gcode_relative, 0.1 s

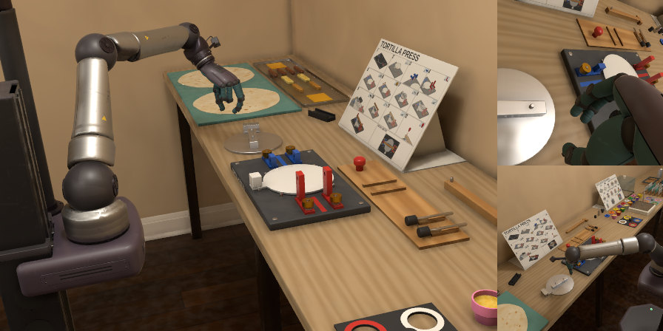R 469 418 138, 1 0 -100, 70 -72 1, 32, tips 15 23 124, 24 71 126, 7 71 125, -10 40 66, -21 39 60. Base. Camera 113 -1292 682, 21 90 -39, 96 -26 -7

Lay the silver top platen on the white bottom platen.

G91 G1 X0.0 Y0.0 Z0.0 A0.0 B0.0 C0.0 S32.4
M100 (base) -2.8 9.2 0.0
